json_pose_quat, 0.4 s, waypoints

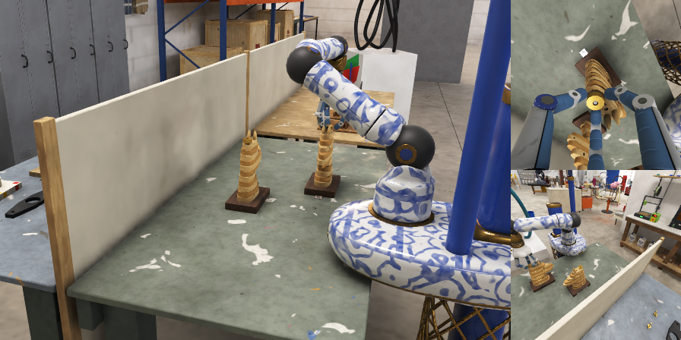R 306 -406 219, 0 1 -100, -38 92 1, 31, tips 0 -23 147, 20 11 146, -21 12 146. Base. Camera 113 1154 627, 26 -90 -35, -96 -28 3
{"arm": {"position": [0.306, -0.406, 0.219], "rotation": [0.002, -0.195, 0.981, 0.004], "gripper": 0.031, "thumb": [0.000, -0.023, 0.147], "index": [0.020, 0.011, 0.146], "middle": [-0.021, 0.012, 0.146]}, "base": [0.000, 0.000, 0.000]}

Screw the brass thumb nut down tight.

{"arm": {"position": [0.306, -0.406, 0.226], "rotation": [0.001, -0.296, 0.955, 0.003], "gripper": 0.032, "thumb": [0.000, -0.024, 0.147], "index": [0.021, 0.012, 0.146]}}
